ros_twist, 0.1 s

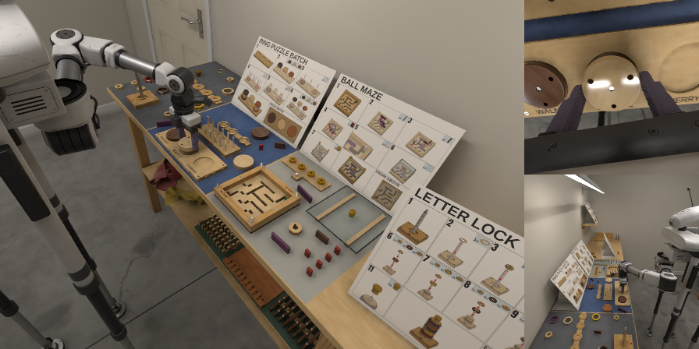R 568 48 47, 0 0 -100, 11 -99 0, 68. Base. Camera 181 -800 696, 49 57 -66, 78 -63 4

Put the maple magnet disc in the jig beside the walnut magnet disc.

twist: {linear: {x: -0.001, y: -0.001, z: -0.022}, angular: {x: 0.00, y: 0.00, z: 0.00}}
gripper: {position: 0.058}
cmd_vel: {linear: {x: 0.000, y: 0.000}, angular: {z: 0.00}}
